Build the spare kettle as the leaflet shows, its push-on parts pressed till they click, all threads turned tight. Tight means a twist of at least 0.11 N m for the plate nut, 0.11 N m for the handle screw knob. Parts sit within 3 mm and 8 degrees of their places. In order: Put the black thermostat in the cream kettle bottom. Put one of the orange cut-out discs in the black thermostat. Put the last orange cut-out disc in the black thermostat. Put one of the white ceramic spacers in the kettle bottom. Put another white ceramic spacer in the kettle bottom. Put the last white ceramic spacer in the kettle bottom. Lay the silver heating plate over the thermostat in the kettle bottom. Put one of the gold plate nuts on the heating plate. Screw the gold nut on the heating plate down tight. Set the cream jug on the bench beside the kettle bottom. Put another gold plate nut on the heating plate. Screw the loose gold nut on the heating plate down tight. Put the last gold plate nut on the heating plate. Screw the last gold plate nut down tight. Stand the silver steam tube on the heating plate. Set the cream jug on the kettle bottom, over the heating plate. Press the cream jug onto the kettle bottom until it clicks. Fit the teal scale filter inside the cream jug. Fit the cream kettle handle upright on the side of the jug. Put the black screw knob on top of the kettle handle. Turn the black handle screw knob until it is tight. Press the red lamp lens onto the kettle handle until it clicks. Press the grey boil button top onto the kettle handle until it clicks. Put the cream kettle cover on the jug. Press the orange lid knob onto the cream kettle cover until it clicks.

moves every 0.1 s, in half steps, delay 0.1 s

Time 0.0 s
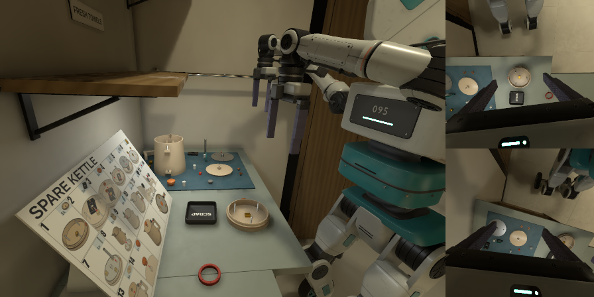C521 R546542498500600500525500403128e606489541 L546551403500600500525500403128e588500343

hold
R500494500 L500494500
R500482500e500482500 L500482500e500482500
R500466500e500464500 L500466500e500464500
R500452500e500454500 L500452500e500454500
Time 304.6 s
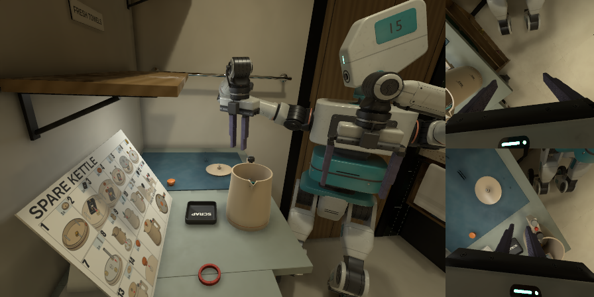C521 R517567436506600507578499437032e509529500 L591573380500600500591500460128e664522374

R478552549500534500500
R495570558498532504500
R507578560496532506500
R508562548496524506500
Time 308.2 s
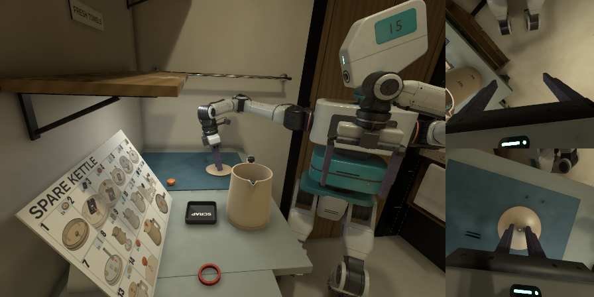C521 R503610482524597506525500403032e526544542 L591573380500600500591500460128e664522374

hold
hold
R500498500
R500486500
R500470498
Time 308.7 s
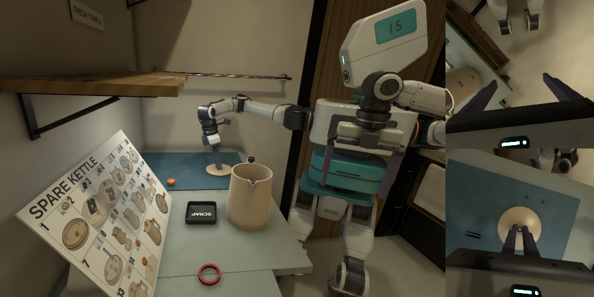C521 R503610482524597506525500403017e526544542 L591573380500600500591500460128e664522374

R503444486500502500500
R509424472502506500500e483488479
R516416453502508500500e474476465
R521418439500508498500e468480456
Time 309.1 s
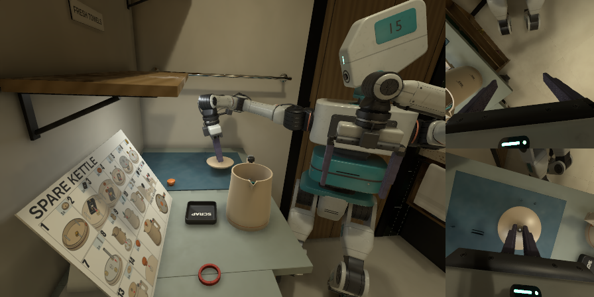C521 R504596478523597506522501402017e525543540 L591573380500600500591500460128e664522374

R519428437500508498500e466494452
R517438441500508498500e467498450
R516448449500506500500e474494453
R514460459498504500500e482490465
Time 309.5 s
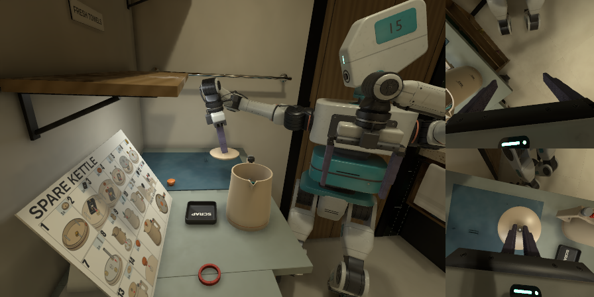C521 R508581464524597505516501401017e518540529 L591574380500600500591500460128e664522374

R510470467498504500500e489484473
R509476470e491484476
R509478470498502500500e493480478
R509476470498504500500e497468480
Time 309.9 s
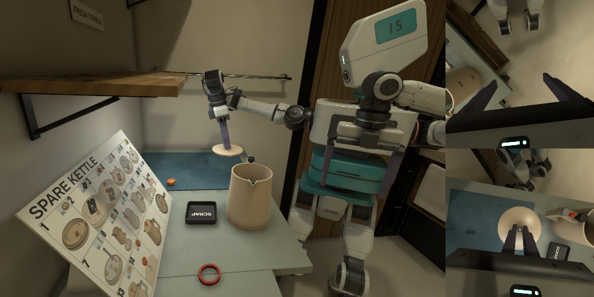C521 R510575457524597504514501401017e514538522 L591573380500600500591500460128e664522374

R512468457500506500500e511420481
R519460437500508500500e522384467
R524456421498508500500e523390447
R528460409498510500500
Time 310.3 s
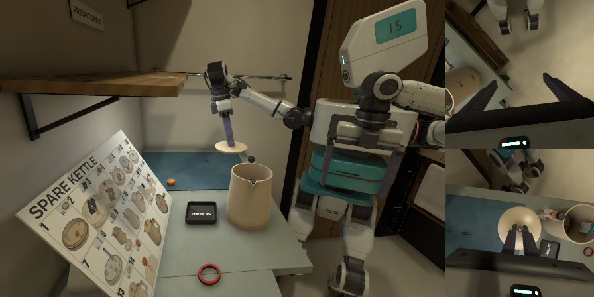C521 R514568446524597503509501400017e516521517 L591573380500600500591500460128e664522374

R529464400498510498500
R533472396498512500500e516446417
R533482394498512500500
R533496394498512500500
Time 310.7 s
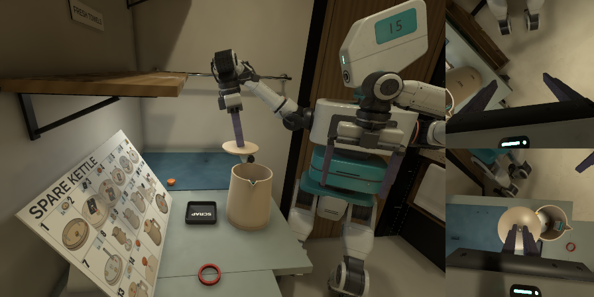C521 R521561425524597502502501400017e521504499 L591573380500600500591500460128e664522374

R529508400496510500500e504496420
R524518417496510500500e489520436
R515526441498508500500e484528455
R507528470498506500500e485526479
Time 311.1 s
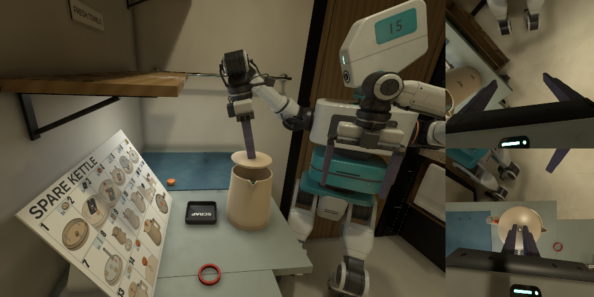C521 R527563405525597499495501400017e522502481 L591573380500600500591500460128e664522374

R502526490e488518497
R500514498
hold
hold
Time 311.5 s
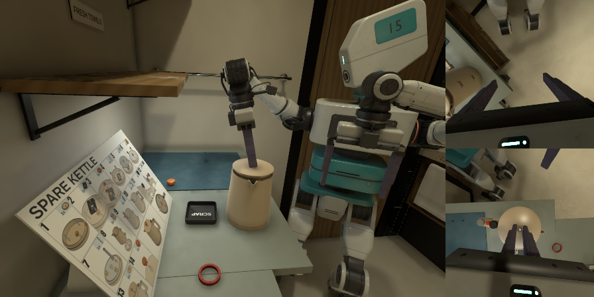C521 R528568402525597498493500400017e520506478 L591573380500600500591500460128e664522374

hold
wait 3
R498504500
R498508500502502500500
R498514502
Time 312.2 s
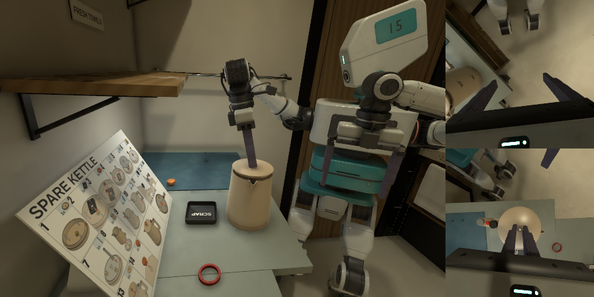C521 R527568402525597498493500400017e519506478 L591573380500600500591500460128e664522374

R500516500
R500514500
R500512500
hold
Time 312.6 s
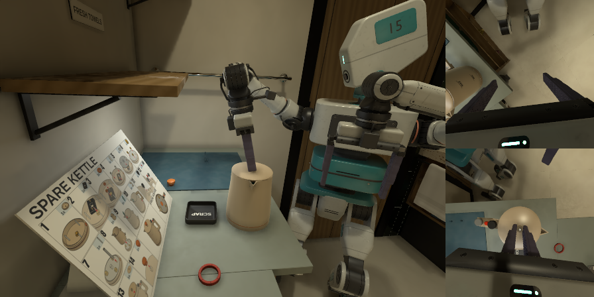C521 R527571402525597499492501400017e519507478 L591573380500600500591500460128e664522374

R500504502500500500500
hold
hold
R500500500
hold
hold
hold
R500500500500500500512
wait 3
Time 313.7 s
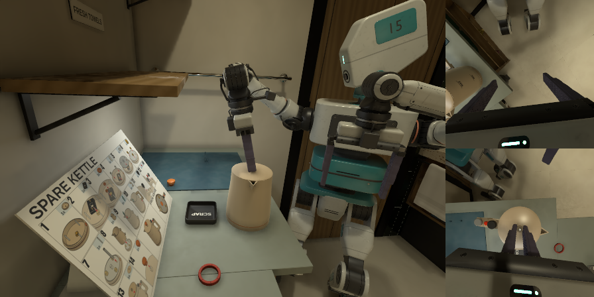C521 R527571402525597498492500400017e519507478 L591573380500600500591500460128e664522374

hold
hold
R500496500
R500486500
R498472502500498502516
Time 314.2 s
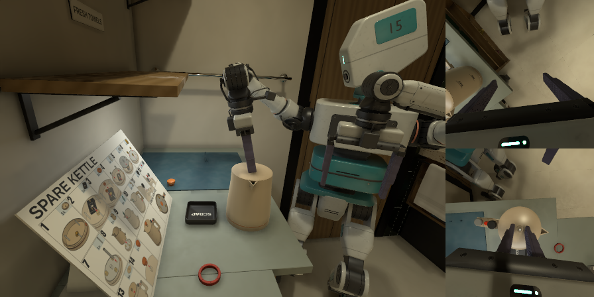C521 R527571402525597498492500400029e519507478 L591573380500600500591500460128e664522374

R490456506500494506500
R477458513500492510500
R457484526501490514500
R438516539501486516500
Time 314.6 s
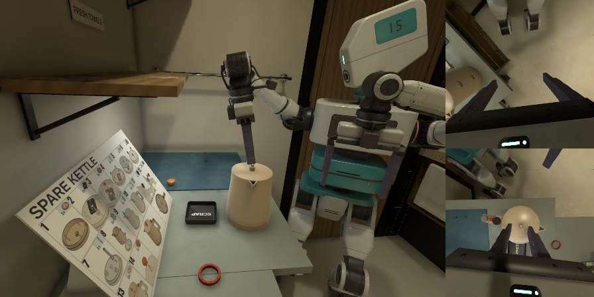C521 R525563404521598499496500400045e521504479 L591573380500600500591500460128e664522374

R420536548501482518500
R412544552499482522500
R410548552497482524500
R411548554497480524500
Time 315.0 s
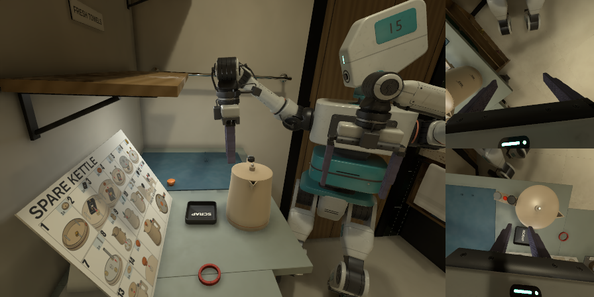C521 R508570414507600500507500400045e517508487 L591573380500600500591500460128e664522374

R408546553497480522500
R410546552497480522500
R410546550497482522500
R410546550495482522500e485576561
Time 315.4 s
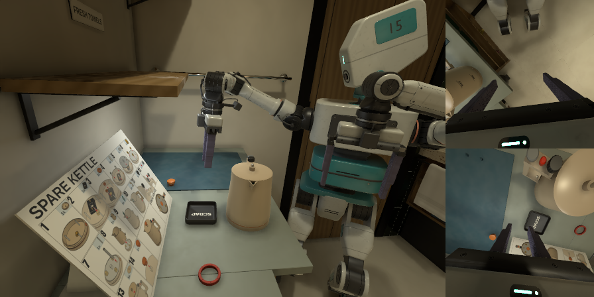C521 R489580425490599497523499403045e513517500 L591573380500600500591500460128e664522374

R410544550493480522500
R410544552493480522500
R412544550493482522500
R418546544491482522500
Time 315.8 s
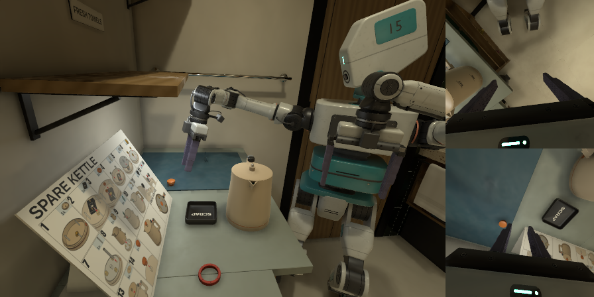C521 R469590436475596489537499407045e511537513 L591573380500600500591500460128e664522374

R430552535491484520500e517638521
R449552529495488516500
R473540517498494510500
R490526506498496506500
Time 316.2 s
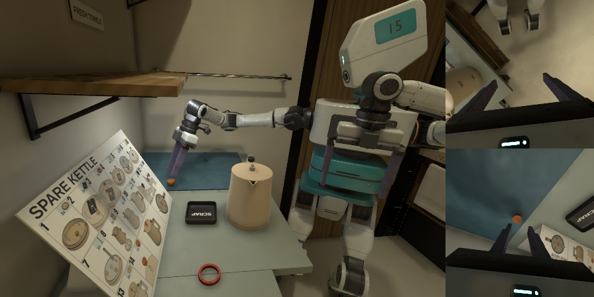C521 R454601444465591479548499413045e514565519 L591573380500600500591500460128e664522374

R498512502
hold
hold
hold
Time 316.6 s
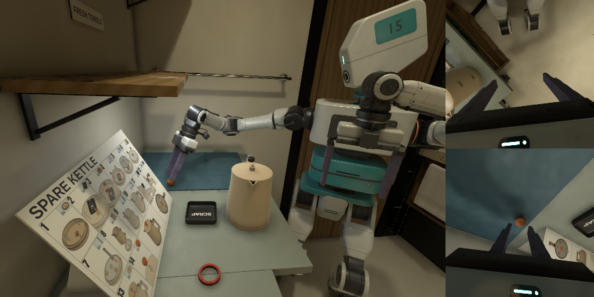C521 R453604445462590478550500413045e515569520 L591573380500600500591500460128e664522374

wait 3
R500508500
R500518500500502500500
R502524500
R502524500
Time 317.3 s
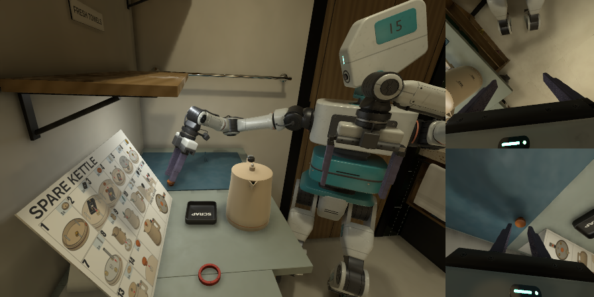C521 R453606445462590478549500413045e516570520 L591573380500600500591500460128e664522374

R500518500
R500508500
R500502500
hold
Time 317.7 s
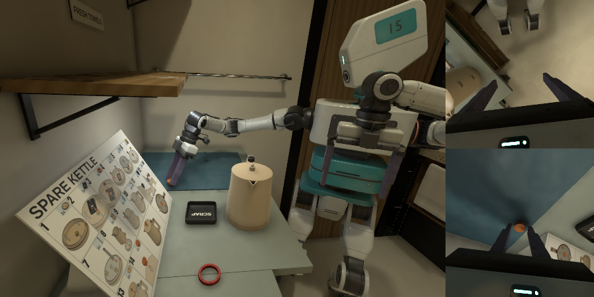C521 R453610445462590479549500413045e516572520 L591573380500600500591500460128e664522374

R500500500500500500460
R500500500500500500460
R500500500500500500460
hold
R500500500500500500460
R500500500500500500490
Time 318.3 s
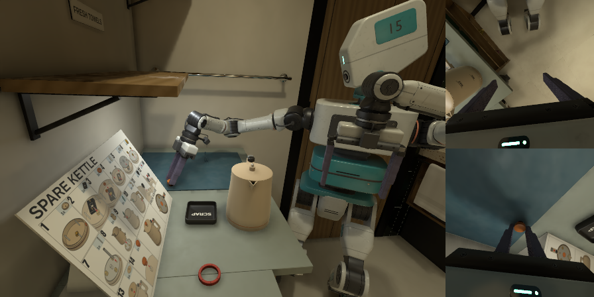C521 R453610445462590479549500413031e516572520 L591573380500600500591500460128e664522374

R500498500500500500490
R500486500500500500490
R502470498500496500500
R517452489500488500500
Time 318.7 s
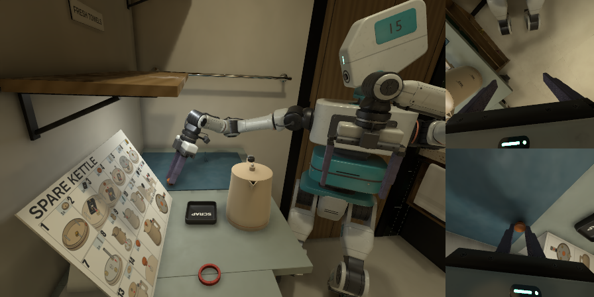C521 R453608445462590478550500413030e516572520 L591573380500600500591500460128e664522374

R535438478500480500500
R558436463500474500500
R576442452500470500500
R586446450500468500500
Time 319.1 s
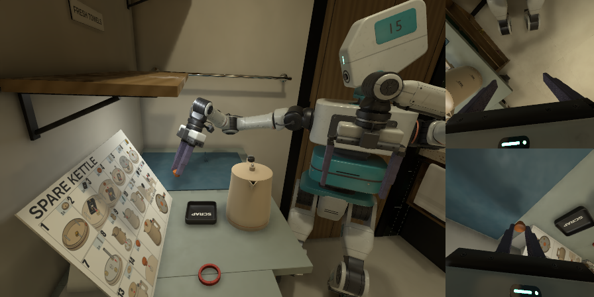C521 R463595439466590472563500422030e515568519 L591573380500600500591500460128e664522374

R586446448500468498500
R586448448500470498500
R586446448500470498500
R588446448500468498500
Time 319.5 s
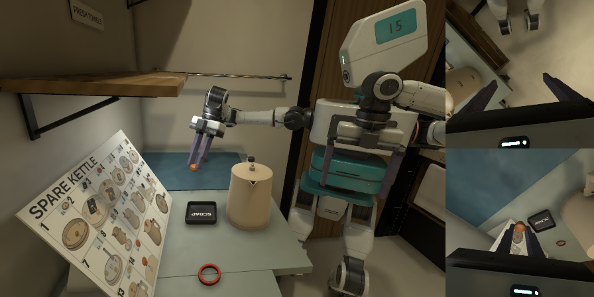C521 R482583428473590466579501439030e512558517 L591573380500600500591500460128e664522374

R588446450498468498500
R586446450498470498500e503408486
R586446448498468498500e509404478
R587446446500468498500e511410471
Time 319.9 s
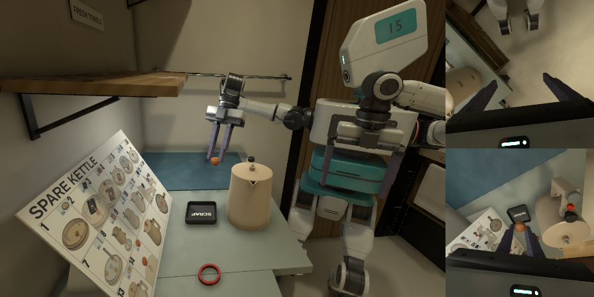C521 R500571417481590461591501459030e511537515 L591573380500600500591500460128e664522374

R586444448498470498500
R584446450498470498500
R578452452498472498500
R564472461498476498500
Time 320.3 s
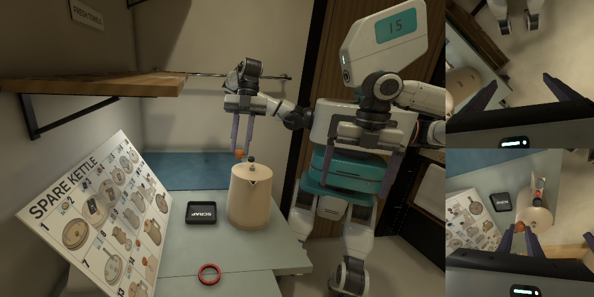C521 R519560406491590458598501480030e515518508 L591573380500600500591500460128e664522374

R545494472498482498500
R523514487500488498500
R508522496500494500500
R502516498
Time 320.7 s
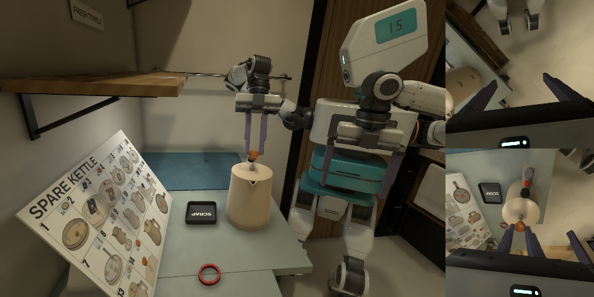C521 R527560401497590457600500492030e516512503 L591573380500600500591500460128e664522374

hold
hold
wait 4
R498506500500498500500
R496510502
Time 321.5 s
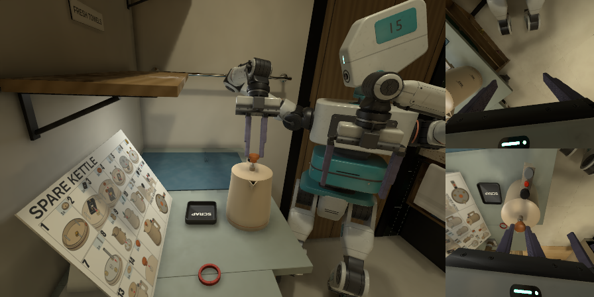C521 R527561401497590457600500492030e516513503 L591573380500600500591500460128e664522374

R498514502
R500518500
R500524500
R500532502
